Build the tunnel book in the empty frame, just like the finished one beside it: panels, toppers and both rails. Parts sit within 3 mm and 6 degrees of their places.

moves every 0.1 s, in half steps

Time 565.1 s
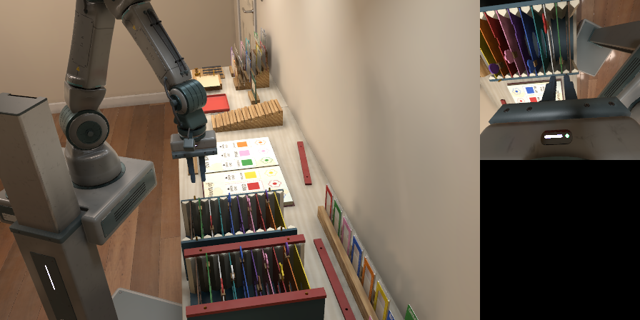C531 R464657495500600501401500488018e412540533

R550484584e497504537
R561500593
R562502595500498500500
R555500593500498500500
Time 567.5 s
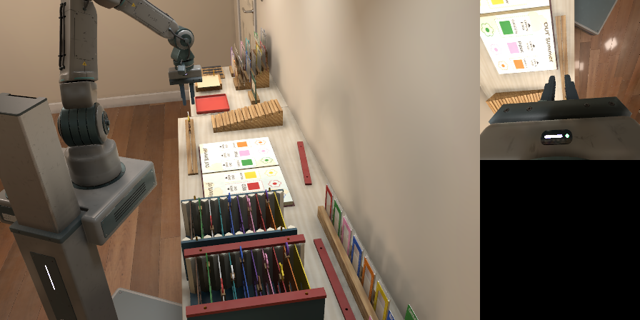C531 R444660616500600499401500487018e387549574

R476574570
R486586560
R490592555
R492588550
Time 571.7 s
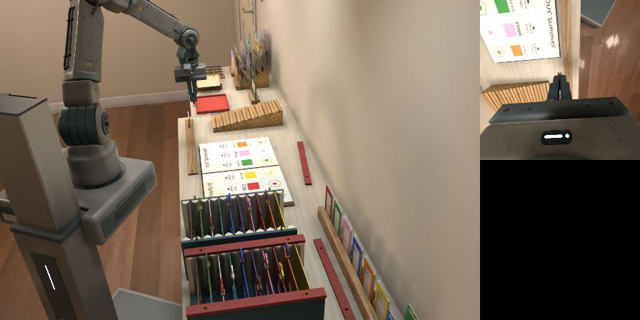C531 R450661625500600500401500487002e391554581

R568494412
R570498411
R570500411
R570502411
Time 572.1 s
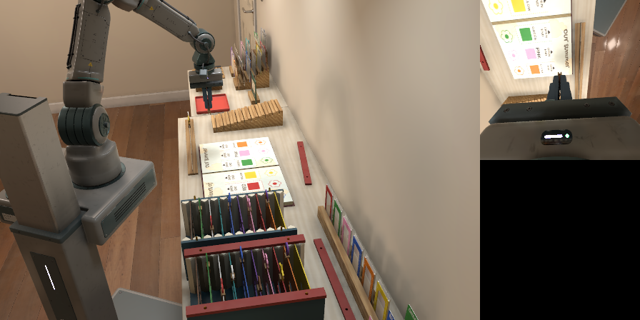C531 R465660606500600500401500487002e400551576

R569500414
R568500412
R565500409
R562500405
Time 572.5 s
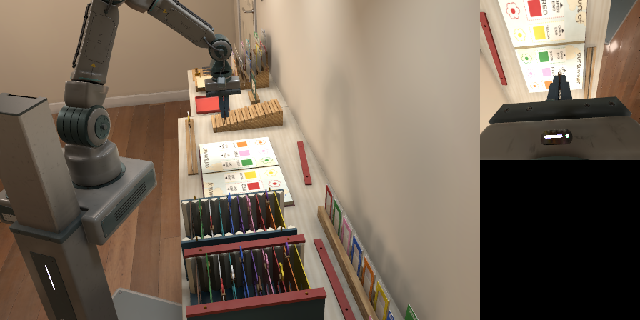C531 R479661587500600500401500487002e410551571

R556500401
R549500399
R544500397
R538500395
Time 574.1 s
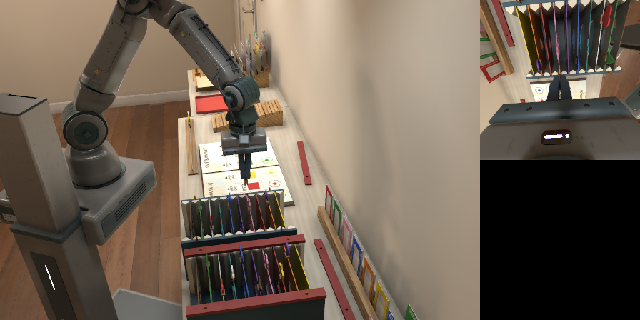C531 R494661494500600500401500487002e437552538

R488500391e531516455
R487500398
R490506425
R494510455
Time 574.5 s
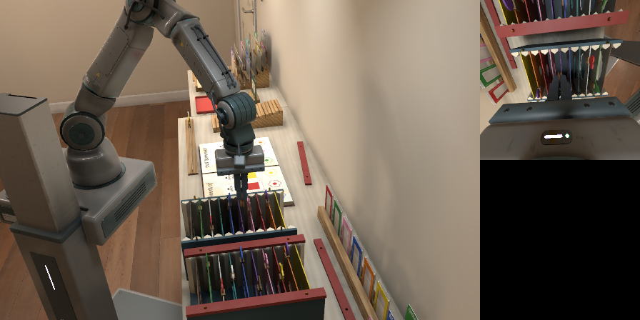C531 R492661473500600500401500488002e443555528

R498508484
R501502496
hold
hold
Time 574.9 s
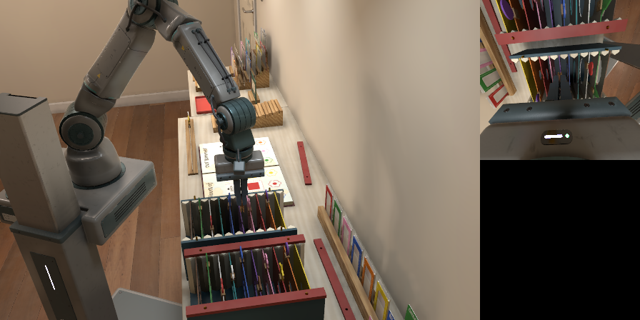C531 R492662470500600500401500487002e444556527

hold
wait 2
R498514501
R498530501
R500544500
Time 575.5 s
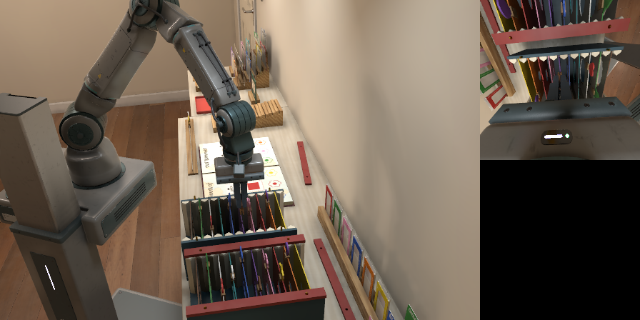C531 R492665471500600500401500487002e446557526

R500550500
R498546501
R498536501
R499528498
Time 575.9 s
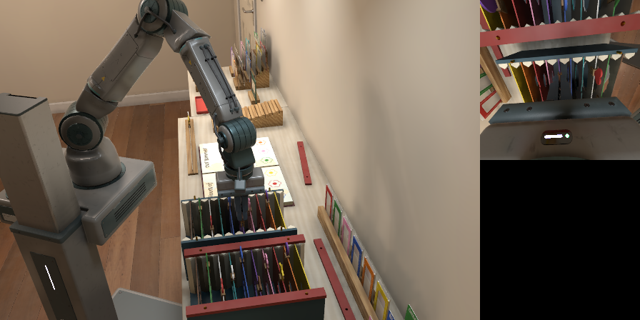C531 R492675471500600500401500487002e450561525

R500522500
R500514500
hold
hold
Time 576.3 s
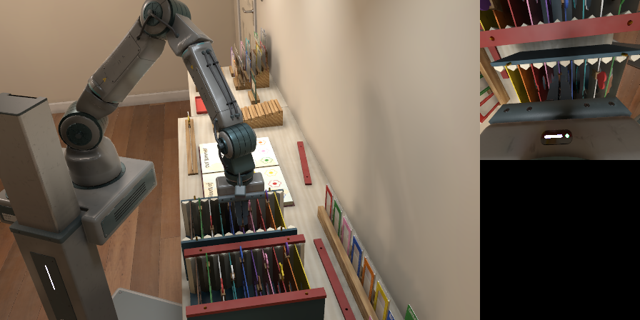C531 R492678471500600500401500487002e452562524

R500502500500500500512
hold
hold
hold
hold
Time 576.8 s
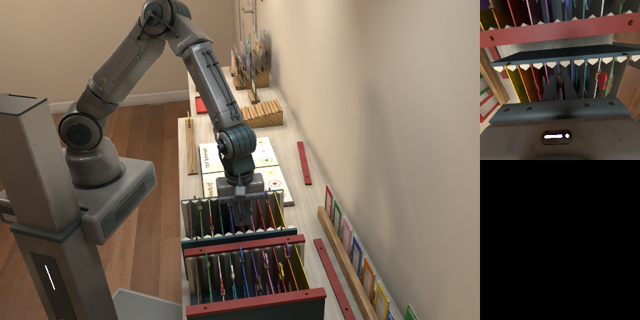C531 R492678471500600500401500487014e452562524

hold
R500482500
R500462500
R499438503
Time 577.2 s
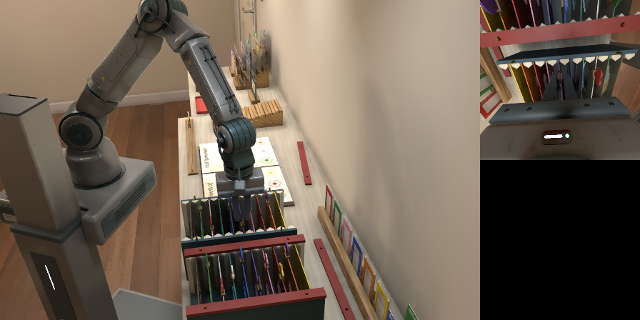C531 R492672471500600500401500487014e450561524

R499420509
R498416530
R495426557500502500504
R502456587
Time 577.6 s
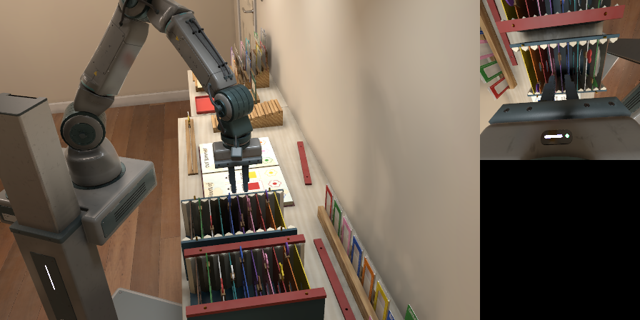C531 R491656479500600500401500488018e439552530

R512484604
R517500611
R517502611
R515500612
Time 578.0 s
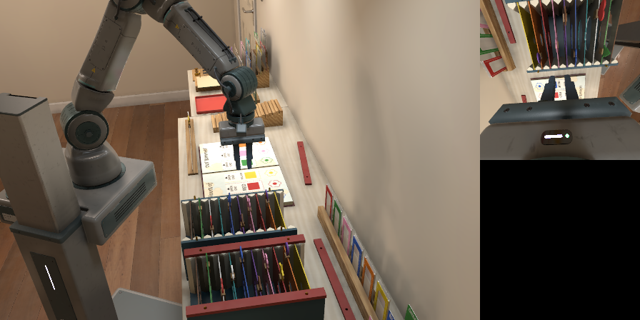C531 R494655503500600500401500488018e432549541

R517500611500498500500
R515500612
R513500612
R508500612
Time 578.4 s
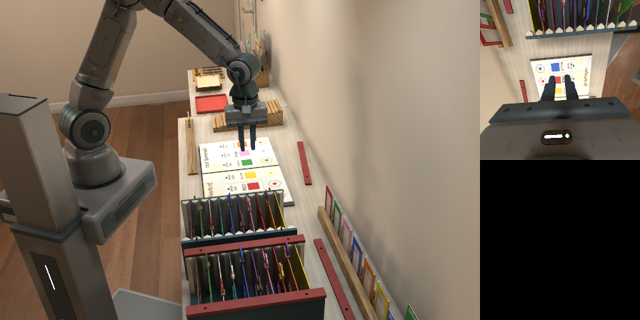C531 R497655527500600499401500487018e428549550

R502500612
R496500612
R489500610
R480500609
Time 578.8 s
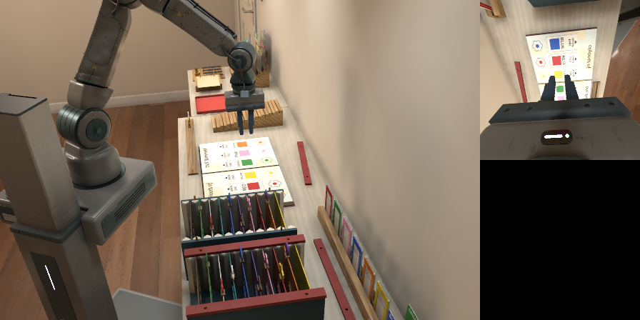C531 R495655551500600499401500487018e422550559

R474500609
R467500608
R461500603
R453500600
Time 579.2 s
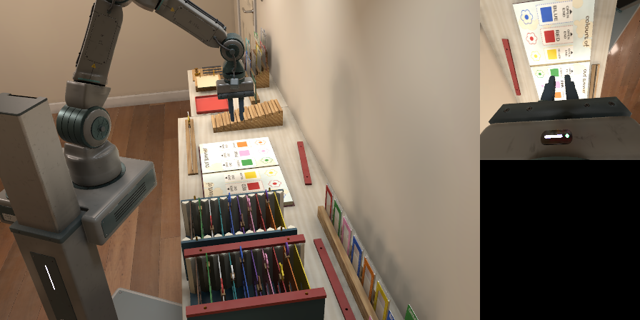C531 R488655571500600499401500487018e415550566

R446500598
R439500596503498501500e454498525
R436500593e452498521
R432500588
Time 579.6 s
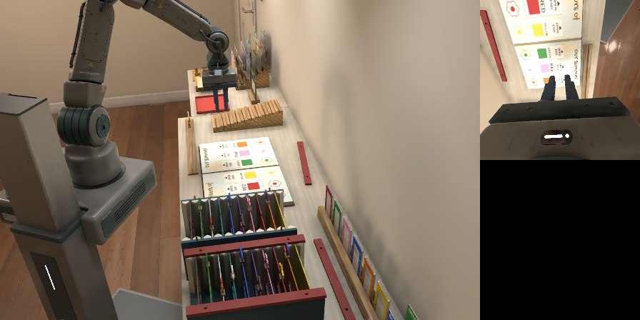C531 R474655594500600500401500487018e405549571

R431500586
R429500585
R429500587
R429500587
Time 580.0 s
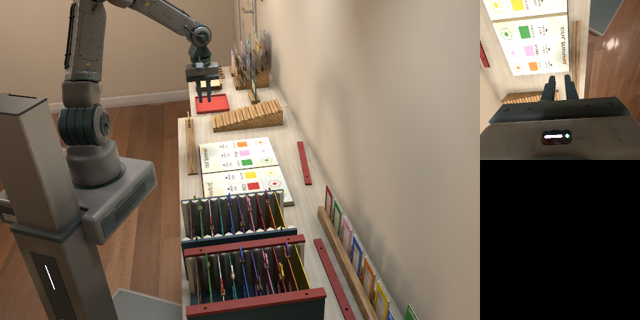C531 R458655613500600500401500487018e396550574

R429504587
R433516586
R439532584
R452554579
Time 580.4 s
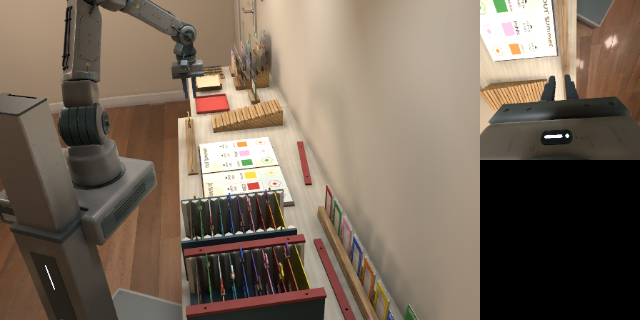C531 R444660631500600500401500487018e388554581

R464572572
R476588564
R482594555
R486590550
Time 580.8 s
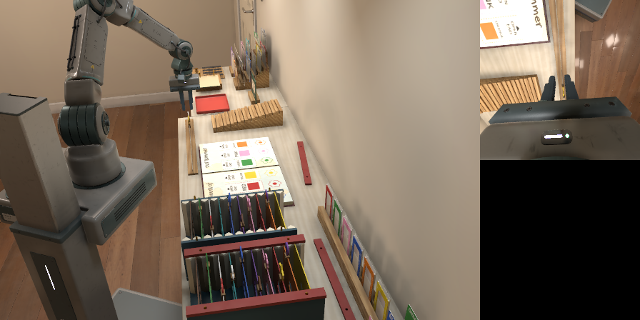C531 R439679644500600499401500487018e388566595

R488582543
R494564524
R498546507
R501522502
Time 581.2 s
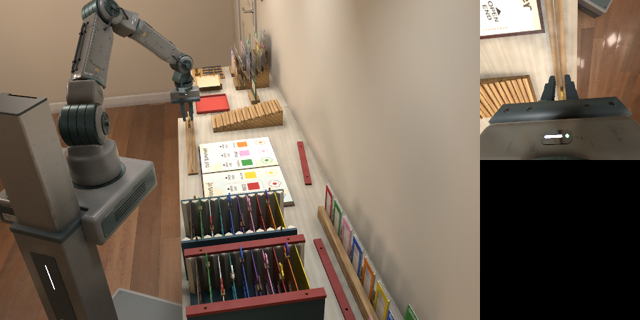C531 R437692649500600500401500487018e389575603

hold
hold
hold
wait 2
R498502513
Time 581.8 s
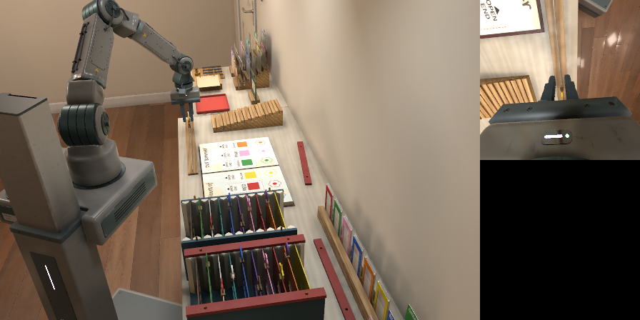C531 R437692649500600500401500487018e389576603

R496506531
R493512556
R490516574
R491526565
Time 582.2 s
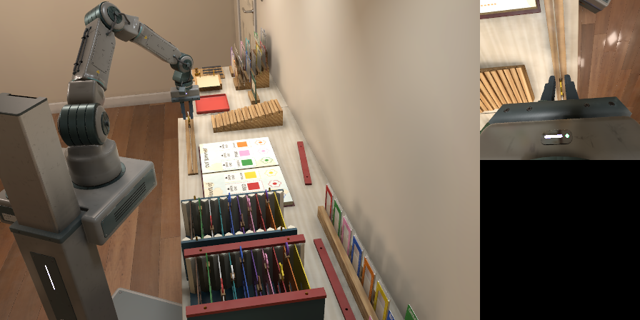C531 R436694660500600500401500487018e389583608

R495534544
R499534522
R499530509
R499518503
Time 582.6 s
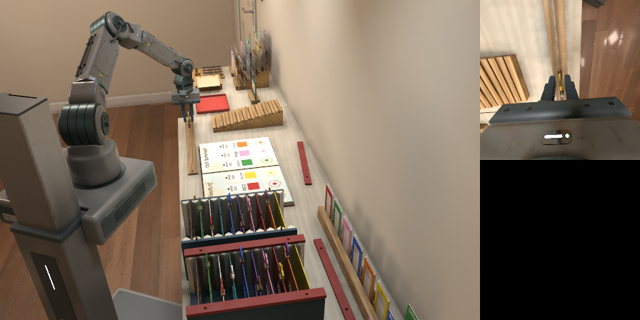C531 R435701666500600500401500487018e390591612

R500506500
hold
hold
R500500500500500500482
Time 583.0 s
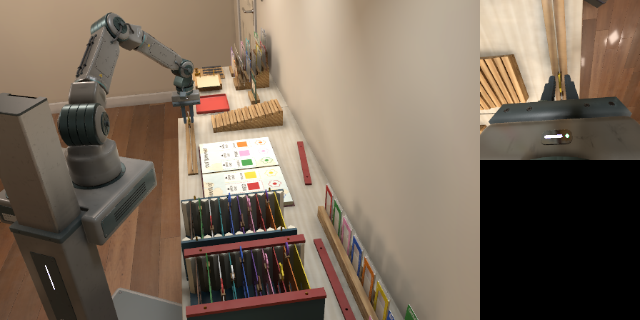C531 R435702666500600500401500487018e390591612

hold
hold
hold
hold
hold
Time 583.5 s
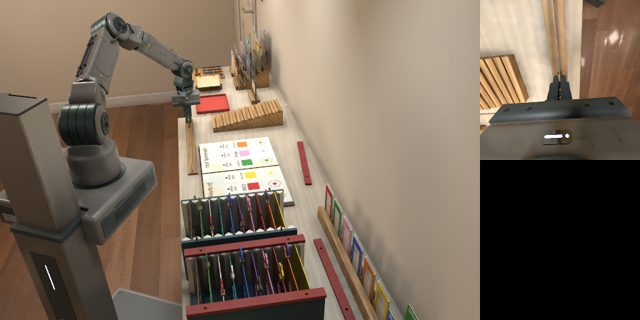C531 R435702666500600500401500487002e390591612

R500484500
R501464497
R504440488
R508422476
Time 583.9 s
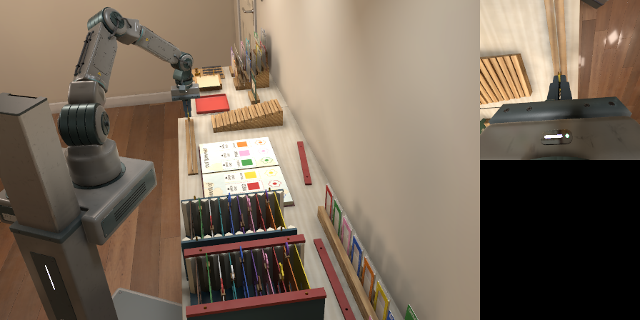C531 R435693664500600500401500487002e389586610

R512410464
R517406452
R521406446
R524410442
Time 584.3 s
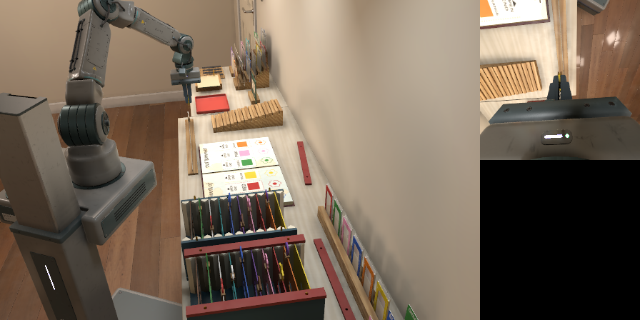C531 R439673654500600501401500487002e388571600

R531424433
R539438424
R548460415
R555478410
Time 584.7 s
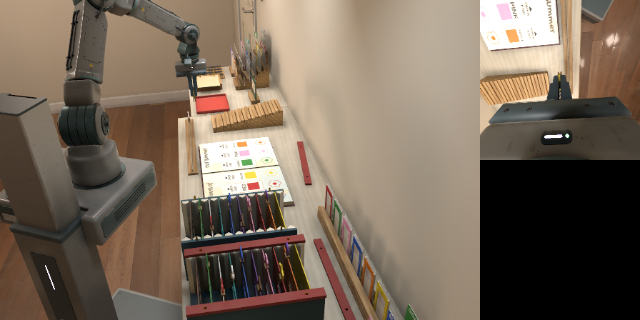C531 R448661637500600500401500487002e390560589

R558492409
R560498408
R560500408
R561500410
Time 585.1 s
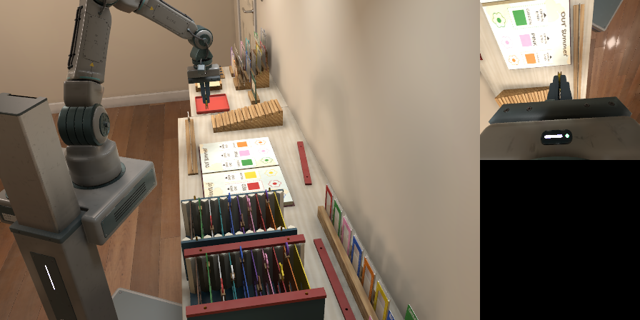C531 R462660618500600500401500487002e397555581

R561500410
R560500408
R558500407499500498500
R558498407
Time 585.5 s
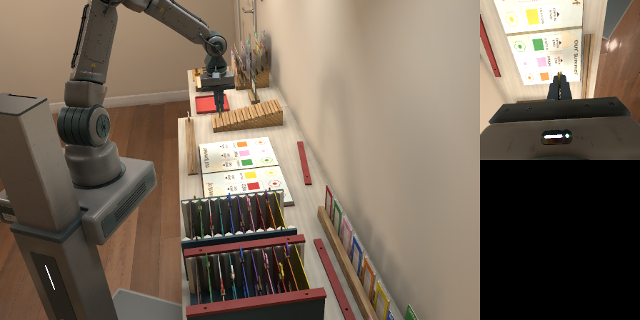C531 R475661598500600500401500487002e405552575

R555498406
R553500404
R548500402
R545500401
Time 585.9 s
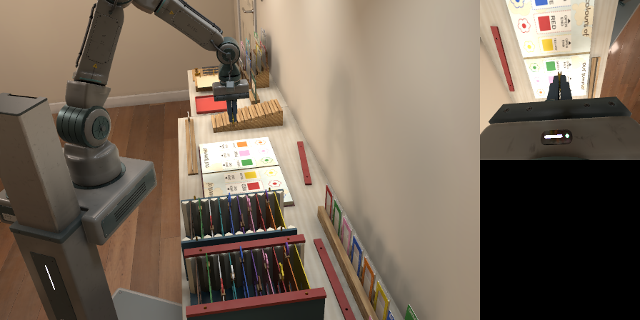C531 R486660577500600500401500487002e414551569

R542500398500502500500
R537500397
R533500397
R530500395
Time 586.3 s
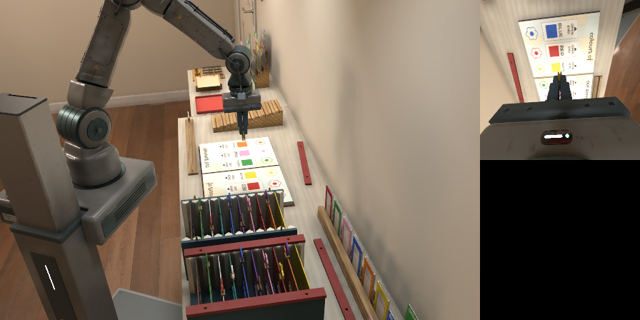C531 R494661555500600501401500487002e422551562

R528500394
R523500394
R519500393
R514498393
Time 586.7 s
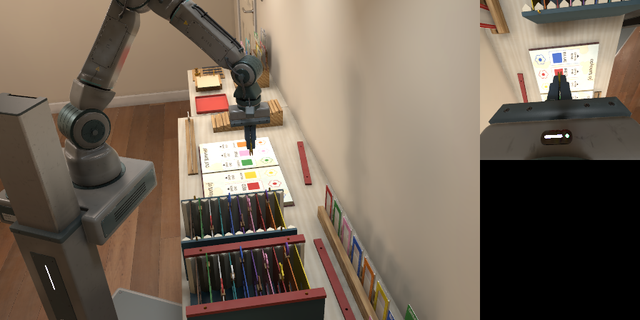C531 R499660532500600501401500487002e430552554

R512500392
R509500390
R507500391
R508500393
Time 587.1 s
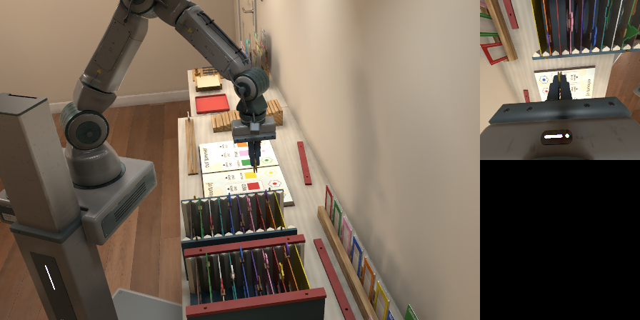C531 R501660509500600501401500487002e437553545

R507500391
R507500391
R506500394
R507502402
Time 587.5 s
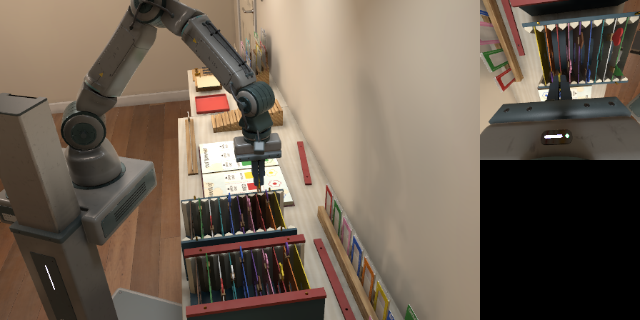C531 R503661486500600501401500487002e444557534

R505506430
R502510459
R500506483
R501502496
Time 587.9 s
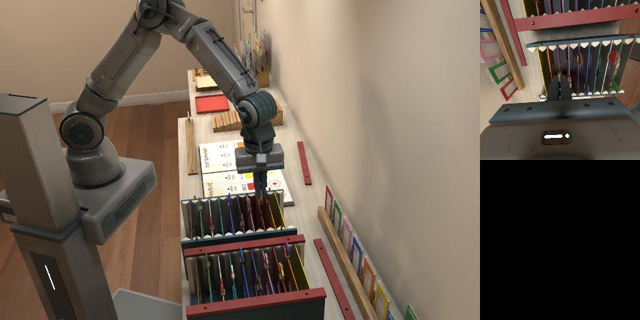C531 R504662478500600501401500487002e448559529

hold
hold
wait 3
R500514500
R500530500498502501500
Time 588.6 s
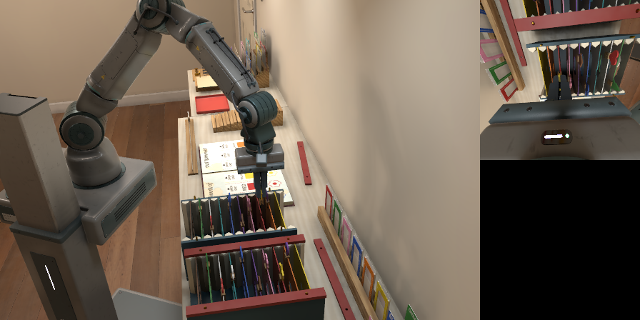C531 R504663478500600501401500487002e449560529

R500546500
R499552503500500500500e524522502
R498546501
R500534500
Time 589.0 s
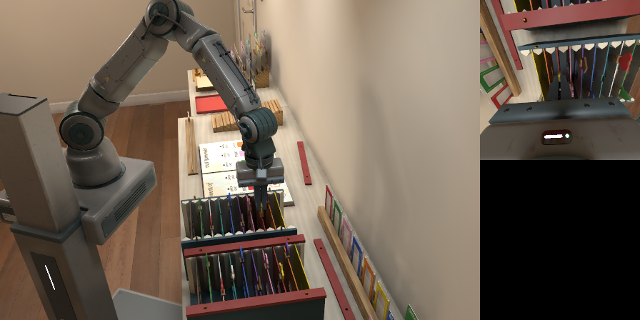C531 R504673478500600500401500488002e454564529

R500528500
R500524500
R500514500
hold
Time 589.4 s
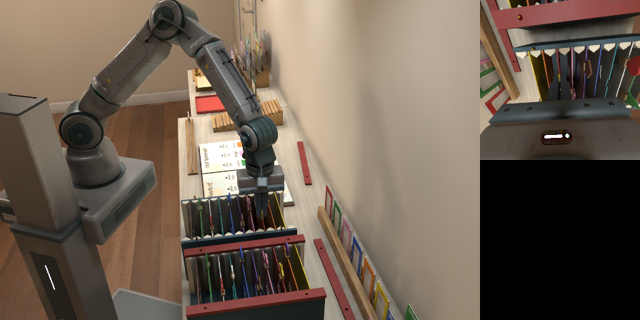C531 R504677478500600500401500488002e456566528

hold
R500500500
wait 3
R500500500500500500512
hold
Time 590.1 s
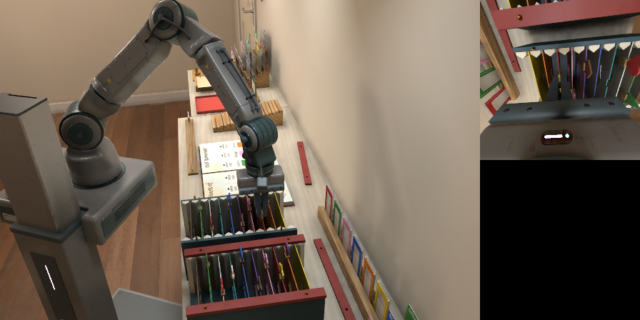C531 R504677478500600500401500488003e456566528

hold
hold
hold
hold
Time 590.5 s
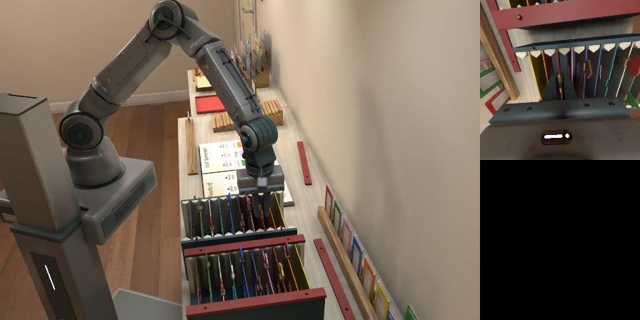C531 R504677478500600500401500488014e456566528

hold
hold
hold
hold
R500486500
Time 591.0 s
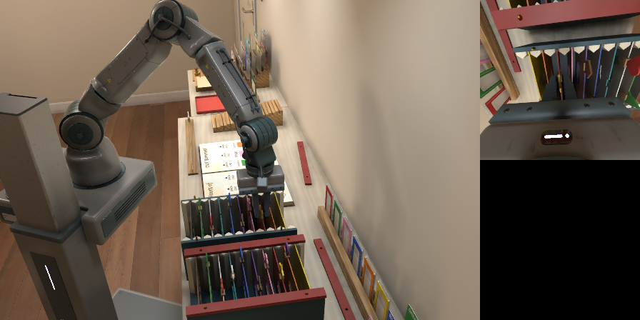C531 R504677478500600500401500488014e456566528

R499466503
R499442503
R498424505
R494416525
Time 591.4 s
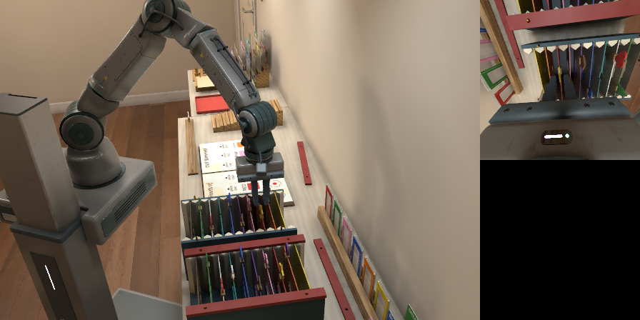C531 R504666478500600500401500488014e450561530

R491422550500500500504
R489452581
R492484601
R494500608
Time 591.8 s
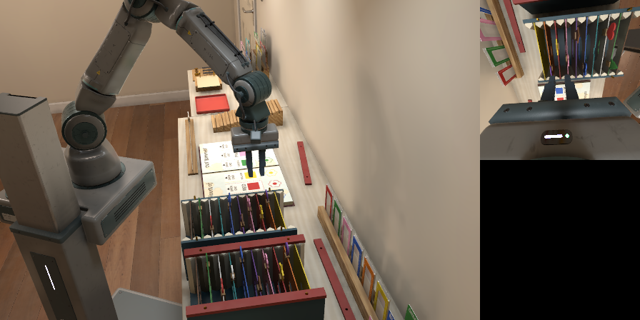C531 R501655494500600500401500488018e440553538

R495500610
R493500609
R493500609
R494500608
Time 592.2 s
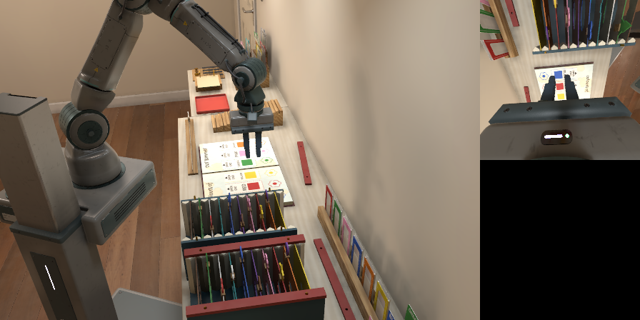C531 R500655517500600500401500488018e432551548

R493500609
R490500608
R486500609
R482500609
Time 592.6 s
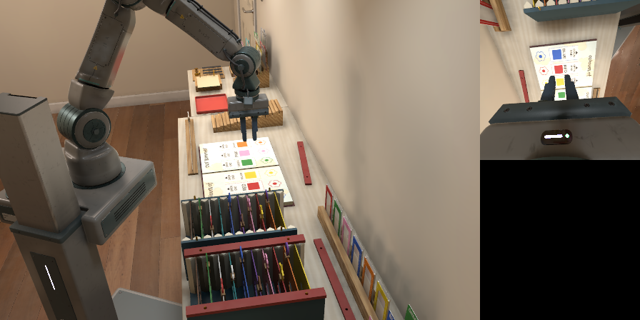C531 R497655541500600500401500488018e425550556

R477500606
R472500606
R470500605
R465500604
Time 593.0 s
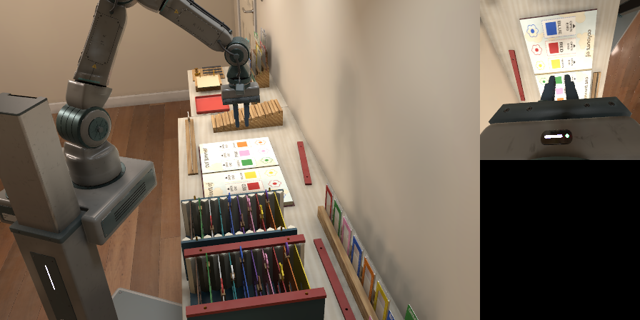C531 R491655564500600500401500488018e418549563

R460500602500498500500
R457500599
R454500597
R450500597
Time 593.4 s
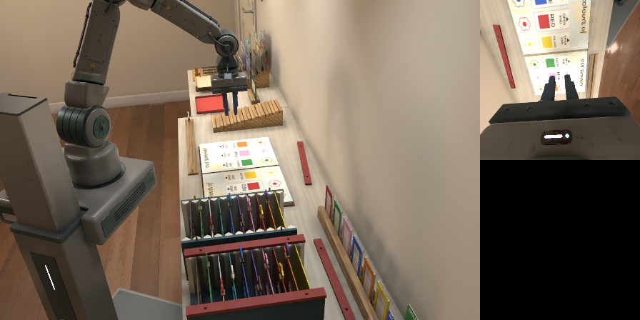C531 R482655585500600499401500487018e410550569

R445500596
R442500593
R441500589
R439500590
